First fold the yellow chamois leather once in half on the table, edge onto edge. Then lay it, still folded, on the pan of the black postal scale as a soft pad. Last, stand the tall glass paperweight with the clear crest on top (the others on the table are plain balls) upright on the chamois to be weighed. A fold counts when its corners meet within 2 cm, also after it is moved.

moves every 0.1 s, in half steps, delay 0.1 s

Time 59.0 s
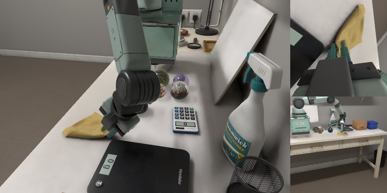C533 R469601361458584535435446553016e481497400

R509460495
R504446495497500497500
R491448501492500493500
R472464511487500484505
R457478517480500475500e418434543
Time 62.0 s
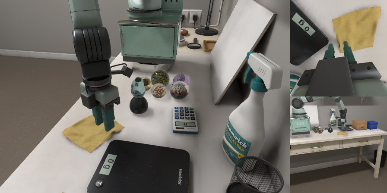C533 R469593358500600500423500564030e456477415

R498546499e499534487
R498542499
R500534500
R500524500
hold
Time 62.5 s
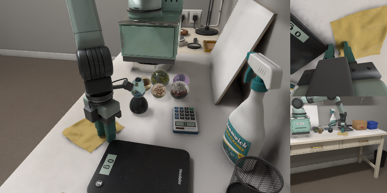C533 R469604358500600500423500564030e455485412

R500504500
R500504500500500500476
hold
hold
hold
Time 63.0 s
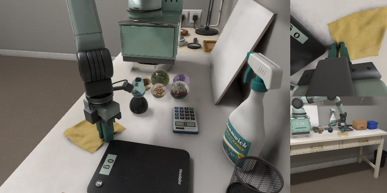C533 R468605358499600500423499564006e455486411

hold
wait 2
R502504501501498498496
hold
R499504502500500500500
hold
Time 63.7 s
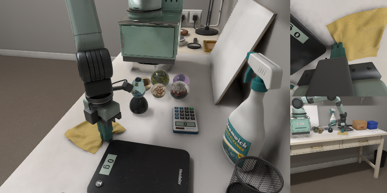C533 R469605358500600500422500563002e455486412

hold
hold
R497482503494502493500
R493462506489502485500
R488454508486502481500
R486456509484500481500
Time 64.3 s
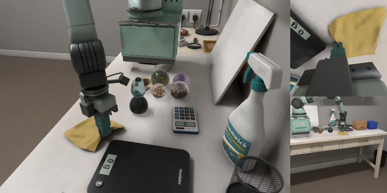C533 R468600358507600494423509564002e451483415

R482458512482500476500
R479462515481500473500
R476472516479500472500
R474480518479500472500
R471490519478500474500
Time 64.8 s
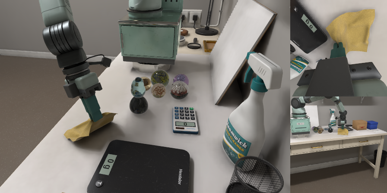C533 R462590363529593476429537560002e432480433

R474498518478500474500
R474506518479500472500
R476510516480500475500e441598589
R477516515482500480500
R480522513487500484500
